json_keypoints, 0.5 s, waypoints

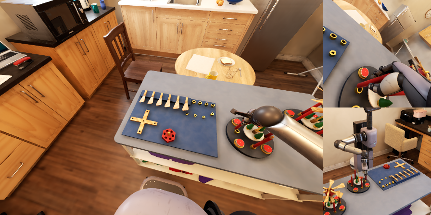R 478 -310 114, -1 -2 -100, 87 -49 0, 6, tips 13 29 104, 20 49 105, 5 46 106, -9 36 47. Base. Camera 121 14 606, 58 14 -81, 23 -97 0
{"arm": {"points": [479.0, -308.6, 234.3, 466.6, -304.1, 114.3, 489.1, -316.8, 114.3], "thumb": [13.0, 28.8, 104.4], "index": [20.3, 48.6, 105.1], "middle": [4.8, 45.9, 105.5], "ring": [-8.7, 36.0, 46.7]}, "base": [0.0, 0.0, 0.000]}

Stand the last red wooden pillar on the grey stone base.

{"arm": {"points": [472.2, -319.4, 231.3, 461.4, -316.4, 111.4, 478.8, -326.4, 111.2], "thumb": [13.4, 39.8, 100.6], "index": [19.0, 43.3, 102.8], "middle": [4.6, 40.8, 103.1], "ring": [-8.7, 36.0, 46.6]}, "base": [0.0, -0.2, 0.000]}
